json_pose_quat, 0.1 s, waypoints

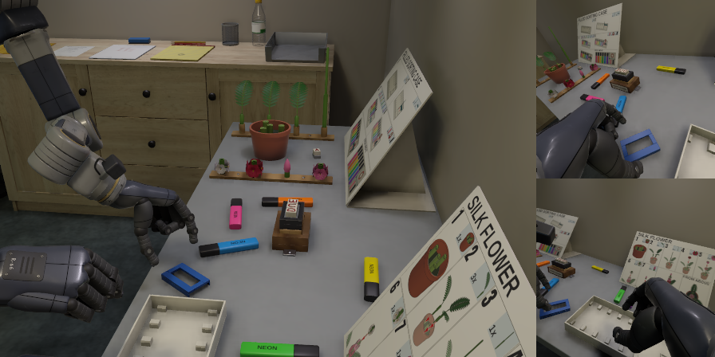R 436 -270 141, 22 50 -84, 95 8 29, 18, tips 15 24 124, 15 70 126, 7 44 74, -10 40 66, -22 39 60. L 460 -45 69, 34 -19 -92, -59 -81 -5, 45, tips 15 -6 124, 15 -88 126, 6 -43 74, -10 -40 66, -21 -39 59. Base. Camera 716 -769 558, -12 89 -43, 99 13 0
{"right": {"position": [0.436, -0.270, 0.141], "rotation": [0.082, -0.623, -0.729, -0.271], "gripper": 0.018, "thumb": [0.015, 0.024, 0.124], "index": [0.015, 0.070, 0.126], "middle": [0.007, 0.044, 0.074], "ring": [-0.010, 0.040, 0.066], "little": [-0.022, 0.039, 0.060]}, "left": {"position": [0.460, -0.045, 0.069], "rotation": [0.038, 0.930, -0.307, 0.198], "gripper": 0.045, "thumb": [0.015, -0.006, 0.124], "index": [0.015, -0.088, 0.126], "middle": [0.006, -0.043, 0.074], "ring": [-0.010, -0.040, 0.066], "little": [-0.021, -0.039, 0.059]}, "base": [0.000, 0.000, 0.000]}

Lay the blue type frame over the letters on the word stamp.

{"right": {"position": [0.436, -0.269, 0.142], "rotation": [0.082, -0.627, -0.727, -0.267], "index": [0.014, 0.069, 0.126], "little": [-0.021, 0.039, 0.059]}, "left": {"position": [0.459, -0.046, 0.052], "rotation": [0.037, 0.933, -0.299, 0.197], "middle": [0.006, -0.044, 0.074]}, "base": [0.001, 0.000, 0.000]}
